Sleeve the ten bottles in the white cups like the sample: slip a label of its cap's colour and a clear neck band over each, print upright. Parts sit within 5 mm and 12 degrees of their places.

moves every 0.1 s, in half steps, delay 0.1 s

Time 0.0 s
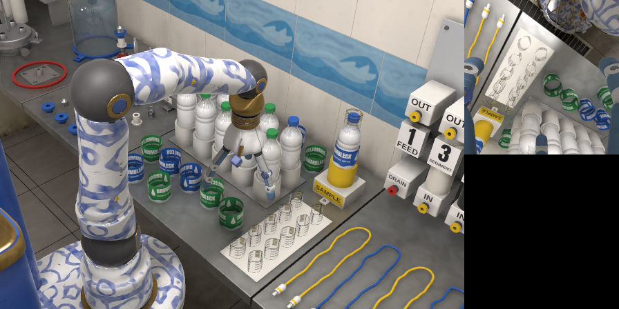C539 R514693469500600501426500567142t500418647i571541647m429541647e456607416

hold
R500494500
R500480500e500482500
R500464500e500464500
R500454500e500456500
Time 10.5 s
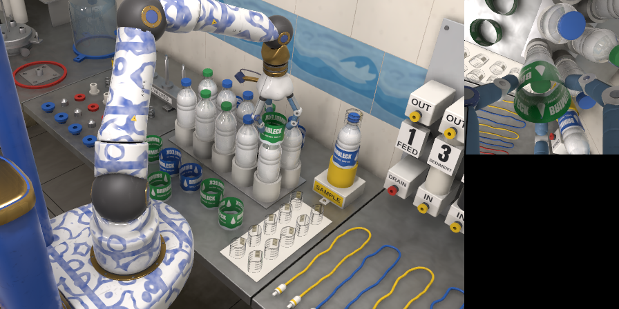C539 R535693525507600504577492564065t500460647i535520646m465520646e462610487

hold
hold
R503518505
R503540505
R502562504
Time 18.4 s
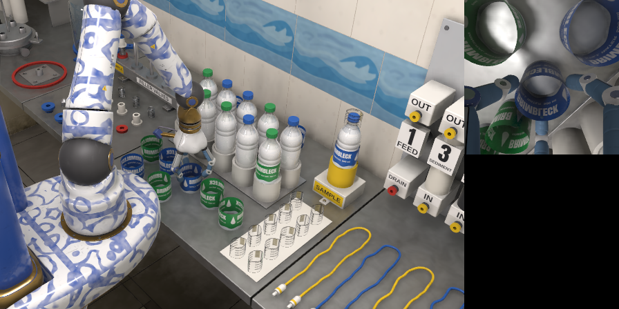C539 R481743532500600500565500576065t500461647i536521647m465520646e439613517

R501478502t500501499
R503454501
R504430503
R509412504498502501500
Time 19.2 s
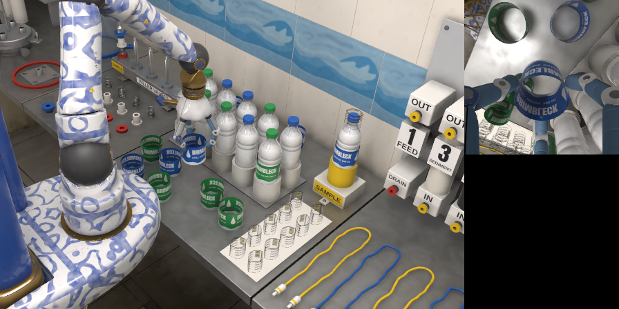C539 R485711533500600501567499575064t500460646i535520647m465520647e431601498

R545412512498504501500
R555414514
R565420515499504498500
R572428516500504500500
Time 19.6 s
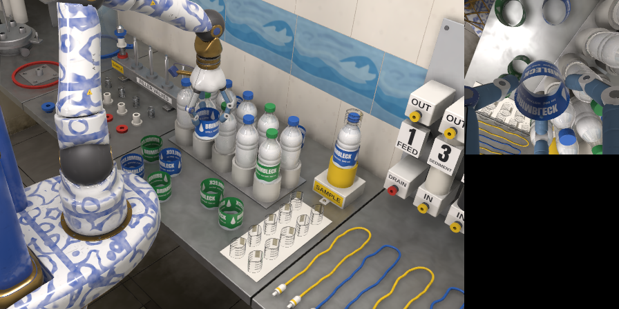C539 R496692535500600501569500573064t500460646i535520647m465520647e434599495

R582442518498504501500
R585462520
R579486521500502500500
R566508517
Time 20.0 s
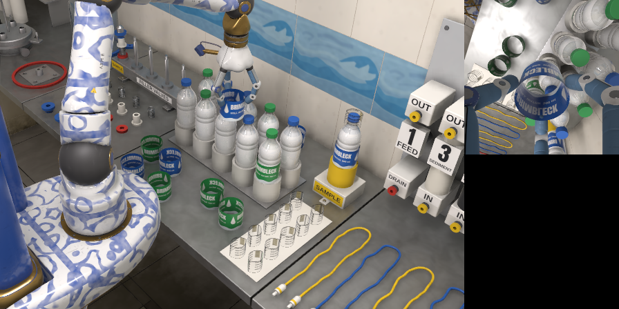C539 R513682538499600500570501571064t500460646i535520647m465520647e442605505

R547532511502502499500e527526533
R532550508
R516548505
R508538502
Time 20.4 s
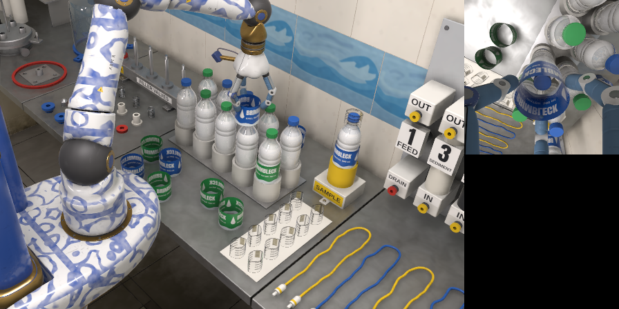C539 R520690540500600500571500571064t500460646i535520647m465520647e447610511

R503520501
R503508501
hold
hold
R503520501
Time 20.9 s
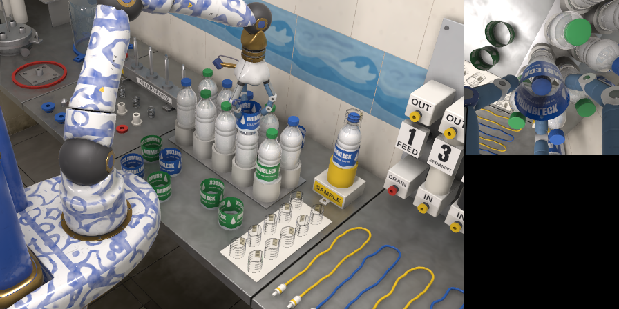C539 R520693540500600500571500571064t500460646i535520647m465520647e448611512

R504542500
R504564500
R500580500
R500588500e510524527
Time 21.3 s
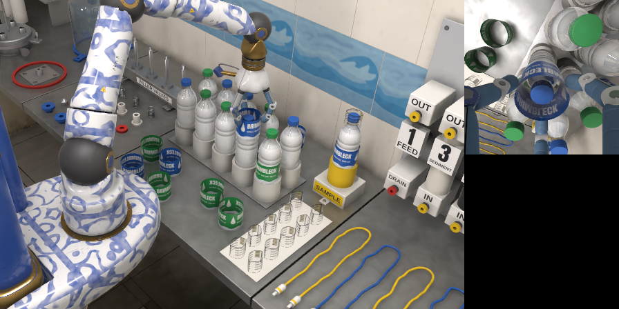C539 R521703540500600500571500571064t500460646i535520647m465520647e450614515

R503588501
R501574502
R500556500
R500530500
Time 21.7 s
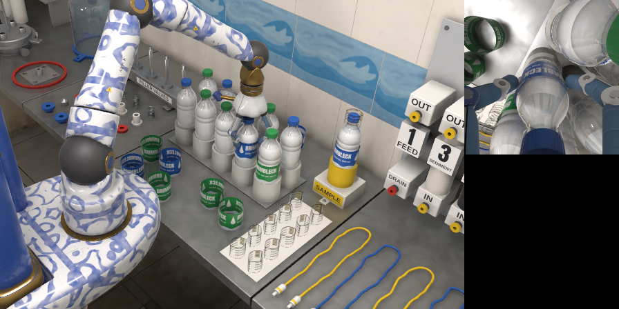C539 R520720540500600500571500571064t500460646i535520647m465520647e453620520

hold
Rt500502500m502498499
hold
Ri498499499m501499499
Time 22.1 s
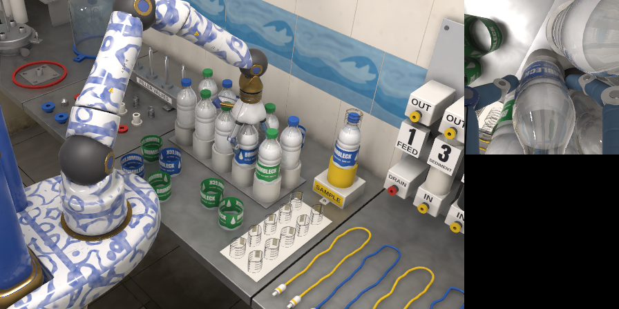C539 R520722540500600500571500571064t500460646i536520647m465520646e453620520

R503500501t500501500i499500500m501500500
R503498501t500499500i501500500m500500501
R503492501t500498499i501501500m499501500
R502484504t500497500i502501500m498501500
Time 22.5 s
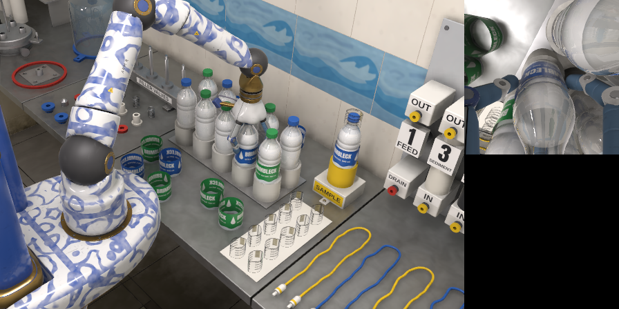C539 R520722540500600500571500571066t500460646i536521647m464520647e453620520

R502462504t500497500i502501500m497501500
R500442500t500494500i505503500m495503500
R494430492t500493500i506503500m494504500e472468472
R485430485i505503500
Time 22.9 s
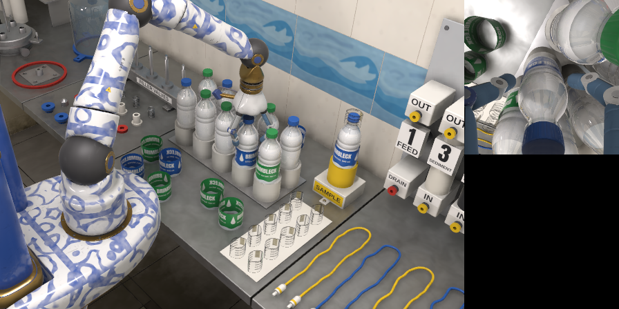C539 R520712539500600501571499571075t500454646i540523647m461522647e450615516

R470450473m497502500
R457472457
R444502446
R439530440
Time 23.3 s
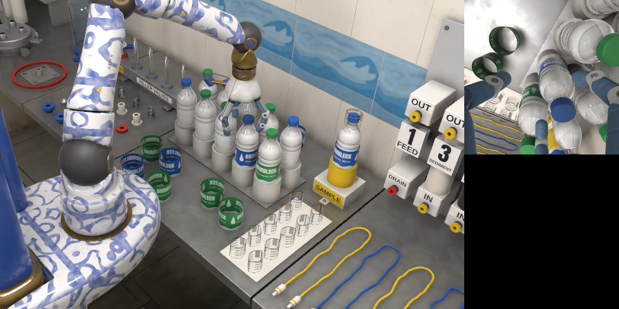C539 R512702532500600501571499570083t500451646i543525647m457525647e442606505

R445556443e476478467
R452576448
R466590461
R476596472
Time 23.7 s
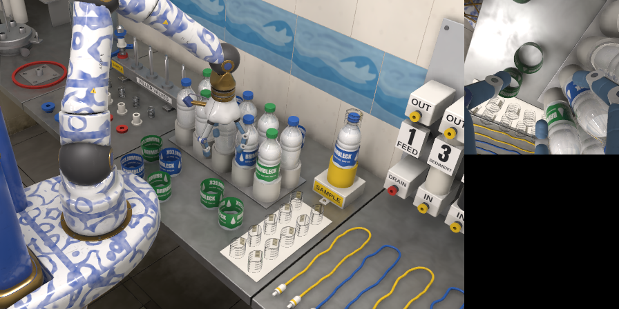C539 R500716520500600501571499570083t500451646i543525647m457525647e440604503

R487590484
R494578492
R498560496
R499542498
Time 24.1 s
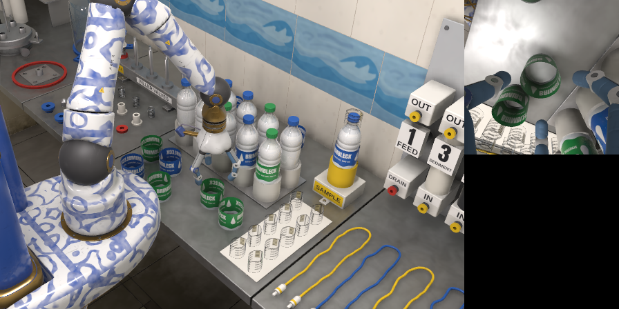C539 R497734516500600500571500571083t500451646i543525647m457525647e448610510

R500522500
hold
hold
R503512501t500503500i498499500m502499500
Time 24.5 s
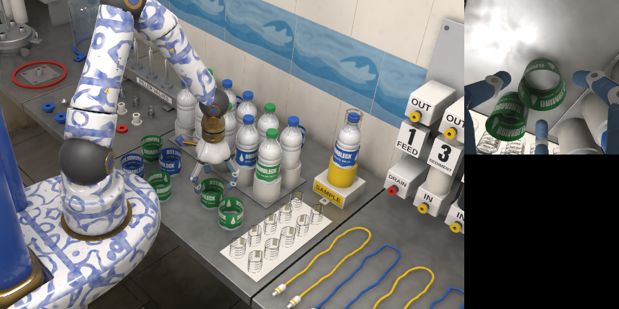C539 R497738516500600500571500571083t500451646i543525647m457525647e449611511

R502524499t500505500i496498500m504497500e507512512
R503526501t500505500e507512514
R501520502t500505500i496498500m504497500e510508506
R503512501t500505500i496497500m504498500e507502501
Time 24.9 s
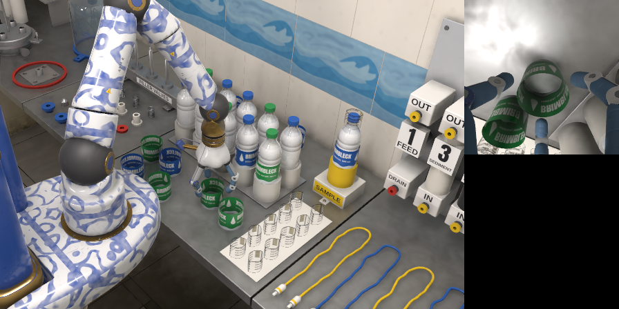C539 R497742516500600500571500571075t500455646i540523647m460522647e452614514

Rt500505500i496497500m505498500e501498497
R501502502t500505500i496497500m505498500
Rt500504500i495498500m504498500
Rt500501500i499500500m501499500
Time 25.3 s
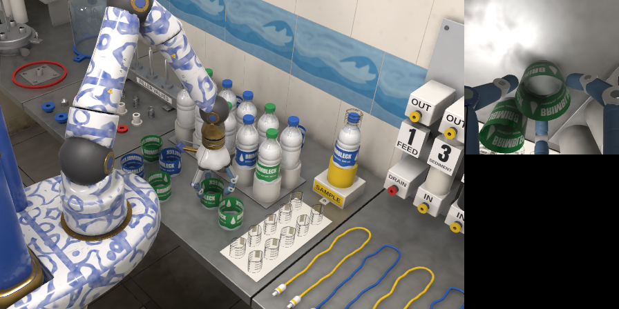C539 R497743516500600500571500571065t500461646i536521647m465521647e452614514

R503498501t500501500i497498499m503498499
R503478501
R502456504
R504430507
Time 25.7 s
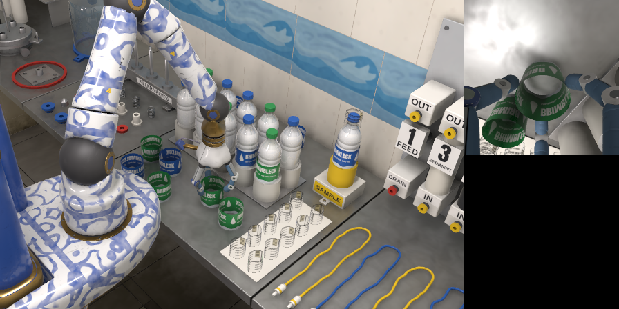C539 R497738516500600501571499571064t500461647i536520647m465520646e449611511

R507412512
R508406519
R508406523
R511406530e463476461
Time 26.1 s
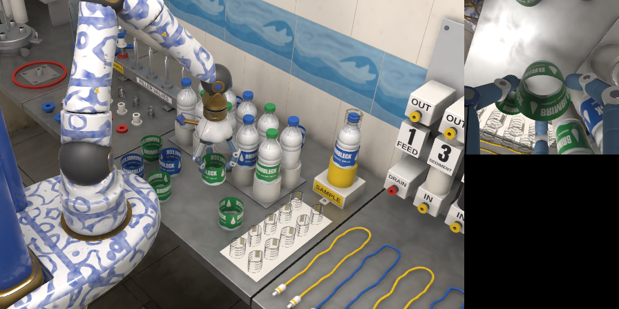C539 R498717519500600501571499571064t500461647i536520646m465520646e440603501

R514408535
R514410544
R516412551
R517418557
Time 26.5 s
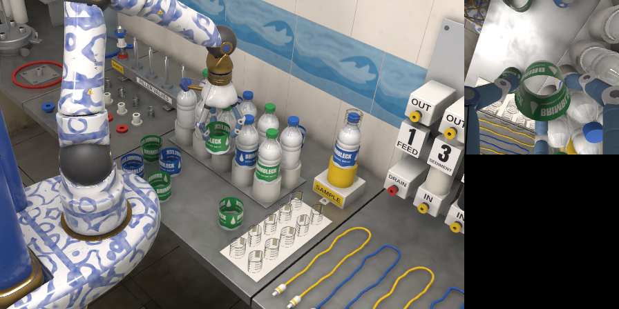C539 R501697528500600501571500570064t500461647i536520646m465520646e435600496

R515426567
R517442579
R516460586
R514486583e507532555
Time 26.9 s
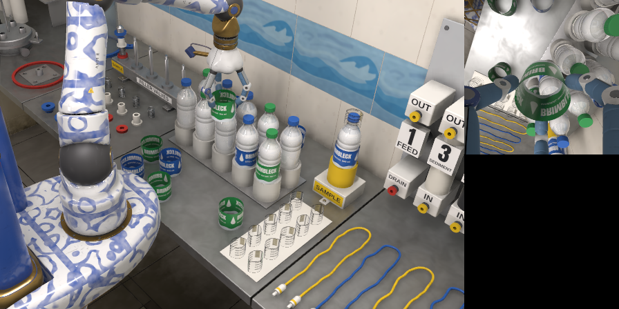C539 R504683543500600500571500570064t500461647i536520646m465520646e436604503

R512510573500500500500
R508534553
R505548531
R503546514
